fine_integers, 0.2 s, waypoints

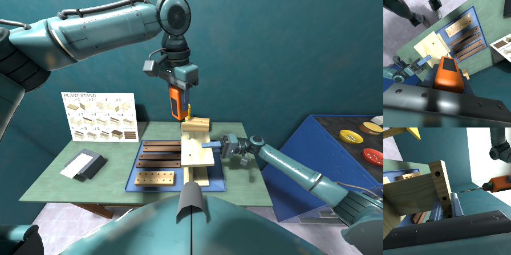R 420 -54 217, -4 100 -2, 0 2 100, 18. L 447 37 413, 0 0 -100, 70 71 1, 42. Base. Head 0 45. Camera 110 -1 644, 71 0 -71, 0 -100 0
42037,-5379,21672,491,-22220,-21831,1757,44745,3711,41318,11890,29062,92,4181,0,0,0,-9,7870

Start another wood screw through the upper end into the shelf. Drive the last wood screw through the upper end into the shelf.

42043,-5454,21189,573,-22509,-21599,29,42755,8717,40953,12044,29030,42,3179,5,-13,-3,-4,7869
